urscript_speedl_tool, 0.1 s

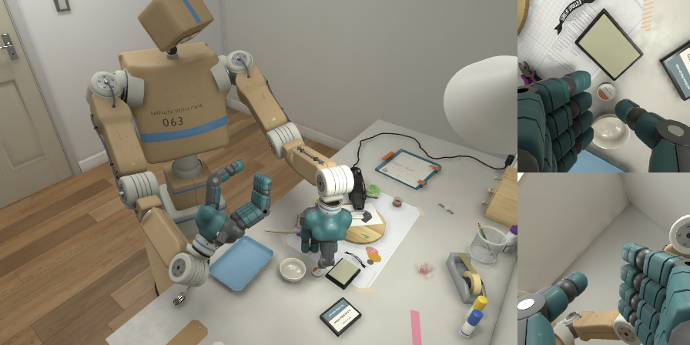R -24 500 664, 54 -65 54, 81 57 -12, 43, tips 0 -36 180, 43 33 184, 14 33 184, -14 33 184, -43 33 184. L 183 772 658, -1 100 0, 2 0 -100, 30, tips 0 29 180, 43 -26 184, 14 -26 184, -14 -26 184, -43 -26 184. Camera 1605, 0 59 81, 100 0 0

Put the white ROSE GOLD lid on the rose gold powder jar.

speedl(in_tool([0.000, 0.000, 0.000, 0.00, 0.00, 0.00]), a=5) # right
rq_move(184) # right
set_thumb([0.000, 0.000, 0.000]) # right
set_index([0.000, 0.000, 0.000]) # right
set_middle([0.000, 0.000, 0.000]) # right
set_ring([0.000, 0.000, 0.000]) # right
set_little([0.000, 0.000, 0.000]) # right
speedl(in_tool([-0.009, -0.019, 0.049, -0.04, -0.01, 0.13]), a=5) # left
rq_move(204) # left
set_thumb([0.000, 0.000, 0.000]) # left
set_index([0.000, 0.000, 0.000]) # left
set_middle([0.000, 0.000, 0.000]) # left
set_ring([0.000, 0.000, 0.000]) # left
set_little([0.000, 0.000, 0.000]) # left
